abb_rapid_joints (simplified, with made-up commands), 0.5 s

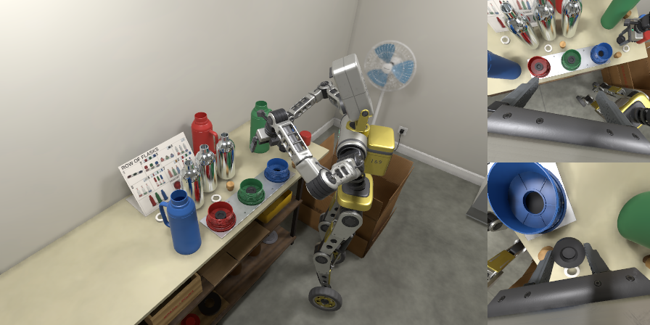R joints 86 58 -110 110 -100 67 -3, 402 -258 906, 2 3 -100, 83 -56 1, 57. L joints 138 64 -103 105 -59 89 -5, 406 245 1280, 27 -32 -91, -77 -64 0, 110. Torso joints 484. Base. Camera 169 1317 2106, 23 -73 -64, -96 -30 0
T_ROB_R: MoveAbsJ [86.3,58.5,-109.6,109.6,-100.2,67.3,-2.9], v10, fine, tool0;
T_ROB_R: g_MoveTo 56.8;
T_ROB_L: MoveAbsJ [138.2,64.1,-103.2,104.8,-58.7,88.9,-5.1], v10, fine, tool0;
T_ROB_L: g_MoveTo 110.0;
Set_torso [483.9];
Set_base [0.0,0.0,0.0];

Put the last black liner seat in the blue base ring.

T_ROB_R: MoveAbsJ [86.3,40.6,-108.6,107.3,-99.8,68.9,4.4], v300, fine, tool0;
T_ROB_R: g_MoveTo 47.0;
